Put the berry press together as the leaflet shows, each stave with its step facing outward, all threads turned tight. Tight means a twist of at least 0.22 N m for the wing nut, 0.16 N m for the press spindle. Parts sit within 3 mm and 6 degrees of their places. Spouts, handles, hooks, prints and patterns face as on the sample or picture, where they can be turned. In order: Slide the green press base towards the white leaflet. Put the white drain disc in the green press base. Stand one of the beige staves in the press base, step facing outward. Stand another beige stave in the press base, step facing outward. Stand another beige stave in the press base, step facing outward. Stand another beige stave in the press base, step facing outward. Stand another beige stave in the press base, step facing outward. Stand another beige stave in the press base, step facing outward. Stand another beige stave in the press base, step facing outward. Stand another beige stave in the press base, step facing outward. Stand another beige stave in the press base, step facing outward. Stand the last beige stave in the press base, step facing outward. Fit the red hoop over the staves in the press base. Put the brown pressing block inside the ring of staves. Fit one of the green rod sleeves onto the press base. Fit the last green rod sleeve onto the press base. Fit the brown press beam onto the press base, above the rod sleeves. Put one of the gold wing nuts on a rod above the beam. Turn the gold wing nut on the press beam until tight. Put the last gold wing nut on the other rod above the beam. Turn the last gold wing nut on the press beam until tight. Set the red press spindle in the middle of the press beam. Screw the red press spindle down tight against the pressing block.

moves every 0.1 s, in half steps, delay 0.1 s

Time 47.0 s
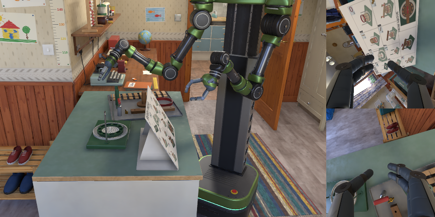C524 R405638691447584492510515598032t500475646i512524647m488524647e514635722 L532630598416551480555575462030t500524645i512477646m488477646e629642654

B501501435
B500502431
B500502432
B500501437
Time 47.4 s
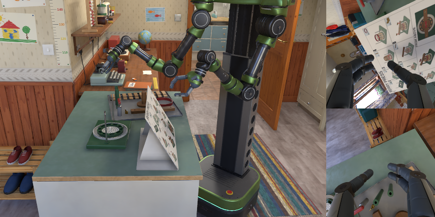C524 R405638736446584503530515594032t500475646i512524647m488524647e519635745 L510629618414551497546575452030t500524645i512477646m488477646e615642652

B500501447
B500501461
B500501477
B500500489
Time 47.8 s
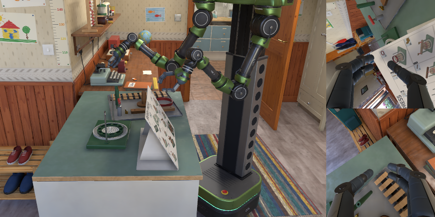C524 R410638765447584511542515589032t500475646i512524647m488524647e523635757 L498630634414551509539575446030t500524645i512477646m488477646e608642653

B501499485
B502499470
B504499453
B504498441
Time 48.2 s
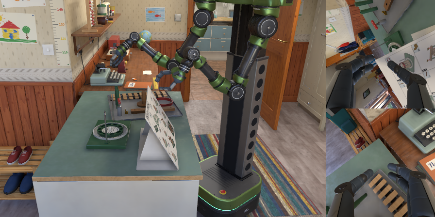C524 R414638778448584515548515586032t500475646i512524647m488524647e526635764 L493629641415551515535575444030t500524645i512477646m488477646e602642653

B505497433
B504497430
B504498433
B504499441
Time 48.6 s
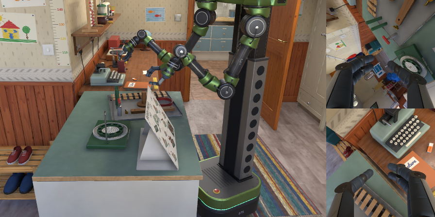C524 R425638811451584523562515577032t500475646i512524647m488524647e533635777 L480630663419551529525575439030t500524645i512477646m488477646e592642656

B504499452
B503500467
B501500484
hold
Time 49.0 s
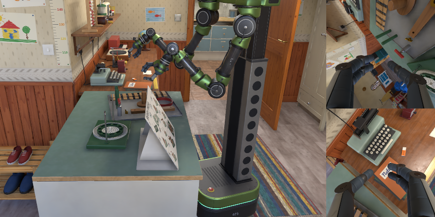C524 R440638838455584530573515567032t500475646i512524647m488524647e542635788 L473629683424551541516575436030t500524645i512477646m488477646e582642660

hold
hold
hold
hold
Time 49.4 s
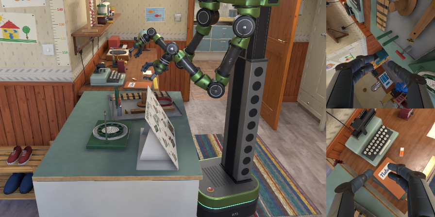C524 R441638839455584530573515566032t500475646i512524647m488524647e542635788 L473629684424551541515575436030t500524645i512477646m488477646e582642660

R498504484499502498500 L504500499
R492508466496504495500
R482518433492508493500 L505500496
R470530407488512491500
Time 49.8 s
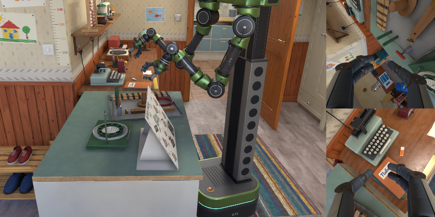C524 R440639836457585530574515565032t500475646i512524647m488524647e542635786 L473629684424551541515575436030t500524645i512477646m488477646e582642660

R463542388486516488500
R459548378485516486500
R458554374484516485500
R459556373484518485500
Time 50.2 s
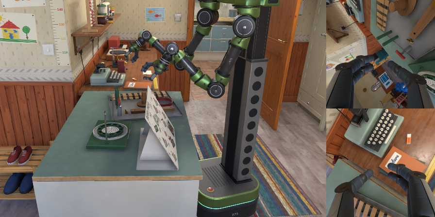C524 R434646818466590526581514558032t500475646i512524647m488524647e539636779 L473629684424551541515575436030t500524645i512477646m488477646e582642660

R459558373482518486500
R458556374482518486500
R459558376482518486500
R459560376484516485500
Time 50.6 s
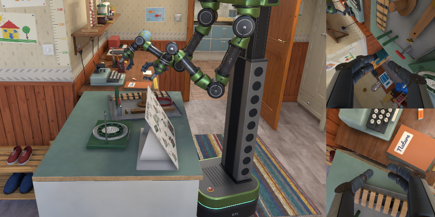C524 R428654800475594521586512549032t500475646i512524647m488524647e537636773 L473629684424551541515575436030t500524645i512477646m488477646e582642660

R459560376485516486500
R459560376485516486500
R459562376483518488500
R460562377482518486500
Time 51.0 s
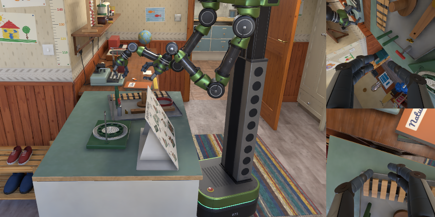C524 R420665777486598513592508538032t500475646i512524647m488524647e529633766 L473629684424551541515575436030t500524645i512477646m488477646e582642660

R462564379482518486500
R461564382484516485500
R468566394486514488500
R475564414487512490500
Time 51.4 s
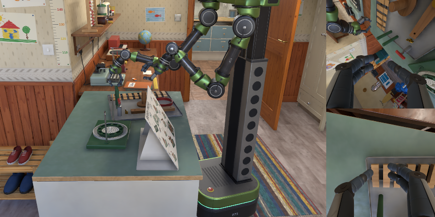C524 R413676757496600505596502528032t500475646i512524647m488524647e521627759 L473629684424551541515575436030t500524645i512477646m488477646e582642660

R487552442491510494500
R496536468
R502520486
hold
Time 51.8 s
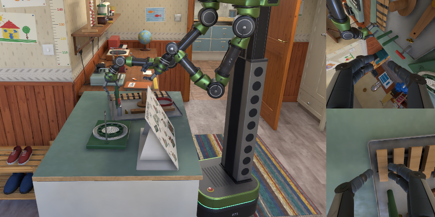C524 R410685748500600500597500523032t500475646i512524647m488524647e517624757 L473629684424551541515575436030t500524645i512477646m488477646e582642660

hold
hold
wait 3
R504498502 L504500502
hold
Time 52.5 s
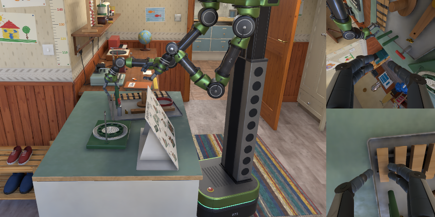C524 R410685747500600500597500523032t500475646i512524647m488524647e517624757 L473629684424551541515575436030t500524645i512477646m488477646e582642660

hold
R506498501
L503500500
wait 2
R506500501
R506502501
R507504502
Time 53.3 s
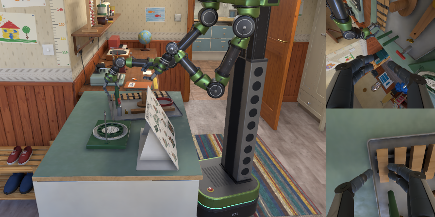C524 R410685748500600500597500523032t500475646i512524647m488524647e517624757 L473629684424551541515575436030t500524645i512477646m488477646e582642660

R508506504
R511508504
R511508504
R511510504
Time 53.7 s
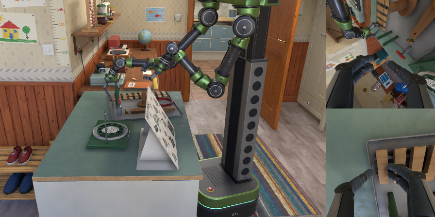C524 R410686748500600500597500523032t500475646i512524647m488524647e518624757 L473629684424551541515575436030t500524645i512477646m488477646e582642660

R508510504
R507510502
R503508500
R502506499
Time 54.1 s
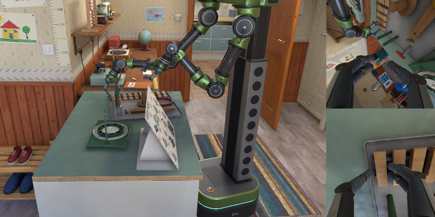C524 R411689749500600500597500523032t500475646i512524647m488524647e518625758 L473629684424551541515575436030t500524645i512477646m488477646e582642660

R499504498
R498504497
R499506498
R500508497
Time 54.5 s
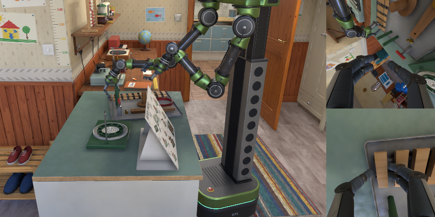C524 R410689749500600500597500523032t500475646i512524647m488523647e517624757 L473629684424551541515575436030t500524645i512477646m488477646e582642660

R502506499500500500500
R503504498
hold
hold
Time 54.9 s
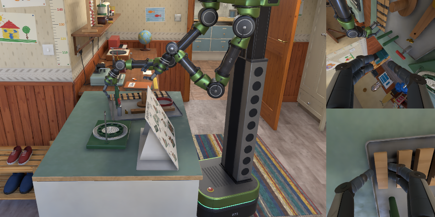C524 R409690749500600500597500523030t500476645i512524647m488523647e516623757 L473629684424551541515575436030t500524645i512477646m488477646e582642660

hold
R508500501t500501500i500498500m500498500
R510496503t500505499i500495499m500495499
Rt500510497i500492498m500491498
Rt500512496i500491497m500490497
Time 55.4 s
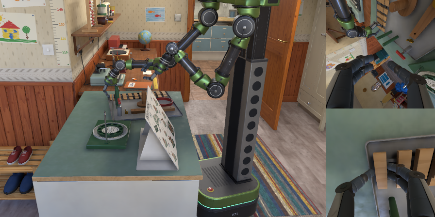C524 R410690749500600500597500523025t500479645i512521646m488521646e516623757 L473629684424551541515575436030t500524645i512477646m488477646e582642660

R506498501t500497501i500501500m500502500
R506502501i500502501
Rt500496502
R507502500
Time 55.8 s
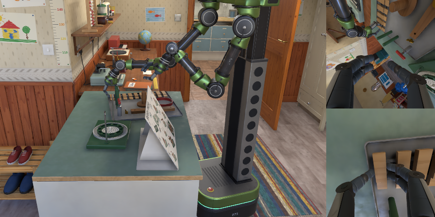C524 R410691749500600500597500523026t500478645i512521646m488521646e517624757 L473629684424551541515575436030t500524645i512477646m488477646e582642660

R507502500t500499500
hold
L503502500
R504500499
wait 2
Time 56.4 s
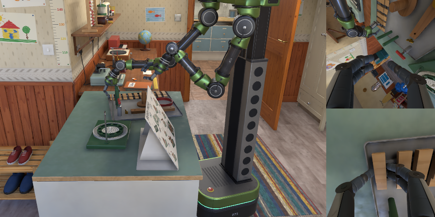C524 R410691749500600500597500523027t500477645i512522647m488522646e517623757 L473629684424551541515575436030t500524645i512477646m488477646e582642660

Rt500504500i500495500m500496500
R506500501
Rt500504500i500495500m500496500
Rt500504499i500496499m500497499
R506492501t500515494i500489496m500489496 L500504503
R507482500498498501500t500525488i500481492m500482493 L496510505
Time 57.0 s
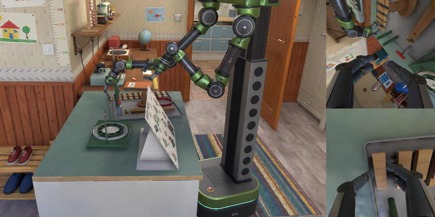C524 R410691749500600500597500523023t500479646i512519647m488519646e517623758 L473629684424551541515575436030t500524645i512477646m488477646e582642660

R517460500494496502500t500527486i500478491m500479491 L490522510
R533438500488492501500t500526487 L485532514
R560422497477488500500t500525488m500478491 L482540516
R584416492469482498500 L480546517
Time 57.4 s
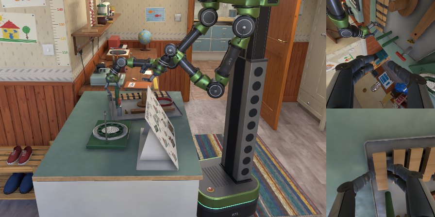C524 R413684749500600496597501526019t500482644i512519646m488519646e519626758 L470633686424551541515575436030t500524645i512477646m488477646e582642661

R603420478463478498500 L480548517
R610426463460476497500 L480550517
R612436443458474497500 L482550516500502500500
R610446430458474497500 L482550516
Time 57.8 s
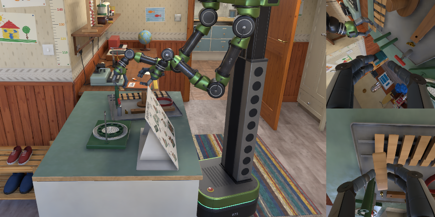C524 R430670744502596474592508537019t500482644i512519646m488519646e533635762 L466642689425551541515575435030t500524645i512477646m488477646e583642661

R605456414458474497500 L480550517
R598466401458474497500 L480548517
R584476389455474496500 L480542517
R568486381455474496500 L482536516
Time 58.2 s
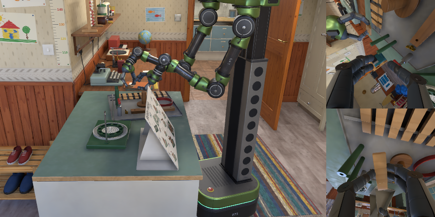C524 R445664731508589455587516546019t500482644i512519646m488519646e541639762 L463648692425551542515575435030t500524645i512477646m488477646e582642662

R536496381458474497500 L484530515
R504504389460476497500 L485524514
R484508415468482497500 L490516510
R477508442476488498500t500524489i500477490 L493510508
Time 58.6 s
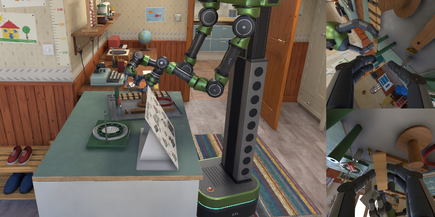C524 R450663712517576438580526554019t500482644i512519646m488519646e544640759 L460653694425551542515575435030t500524645i512477646m488477646e581641662

R483506470
R491502484493496500500
R498502494
hold
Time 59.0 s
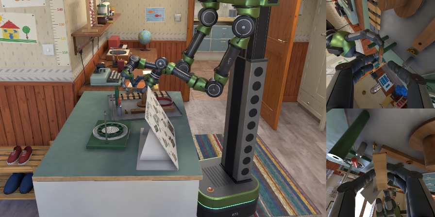C524 R447664706520571433578529555019t500482644i512519646m488519646e539638758 L459654695425551542515575435030t500524645i512477646m488477646e580641663

hold
hold
L500504503498500501500t500496500i500503500m500503500
L495508506497502502500i500504500m500504500
L490516513495504504500t500495500
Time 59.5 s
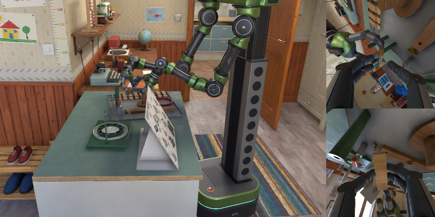C524 R447664706521571432578530555019t500482644i512519646m488519646e538638758 L458655695425551542514575435025t500521645i512479646m488479646e580641663

L485522516494504505500t500495500i500504500m500504500
L486522515494504505500t500496500i500504500m500504500
L490518513t500495500i500504500m500504500
Lt500495500i500504500m500504500
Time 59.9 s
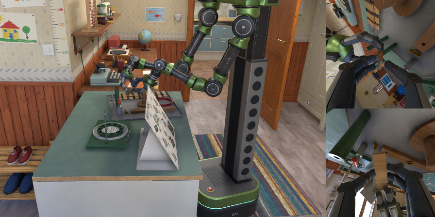C524 R447664706520571432578530555019t500482644i512519646m488519646e539638758 L456657697425551542511573432017t500517645i512483646m488483646e579640664

L500506503i500504500m500504500
Lt500495500i500504500m500504500
Lt500495500i500504500m500504500
L503500500t500495500i500504500m500504500
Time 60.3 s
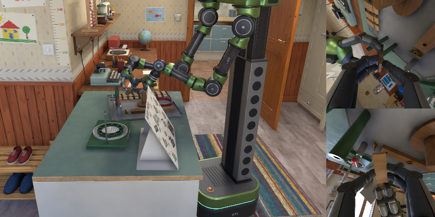C524 R447664706520571432578530555019t500482644i512519646m488519646e539638758 L455658698424550542511573432007t500512645i512487646m488487646e579640664

Lt500496498i500503499m500503499
Lt500486492i500511495m500511495
Lt500477486i500519491m500519491
Lt500475485i500520490m500520490
Li500521490m500521490
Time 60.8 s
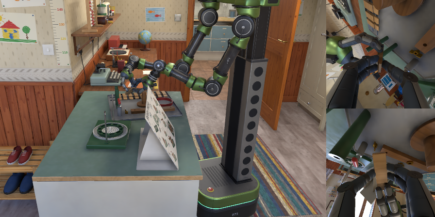C524 R447664706521571432578530555019t500482644i512519646m488519646e539638758 L455658698424550542511573432003t500509644i512489646m488489646e579640664

Rt500512496i500488496m500488496
R503498500t500501500i500499500m500499500 L504498499
Rt500499500i500501500m500501500
Rt500498500i500503500m500503500
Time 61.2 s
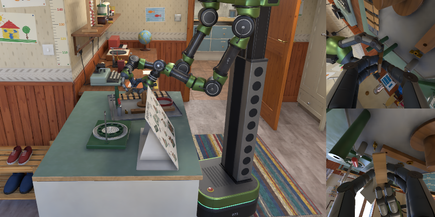C524 R447664706521571432578530555022t500481645i512520647m488520646e539638758 L455658698424550542511573432002t500509644i512489646m488489646e579640664

R503498500t500498500 L506502495
R501494504m500502500 L509504488498502501500
R499486516503502500500 L512508469493506498500
R494472529506504501500 L512510446486514491500
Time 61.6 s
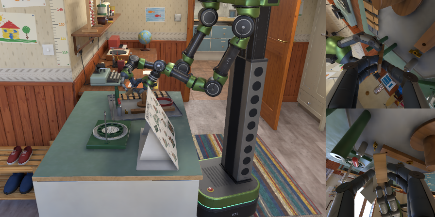C524 R446663707520571432578530555027t500479645i512522647m488522646e538638758 L455658697425551542510572432002t500509644i512489646m488489646e579640664

R488464547514508502500t500498500i500502500 L507510420474524485500
R480458563524514502500m500501500 L495504396462532479500
R470468577533520500500t500497501 L481498382454540475500
R464482585538524501500 L469492373448544471500
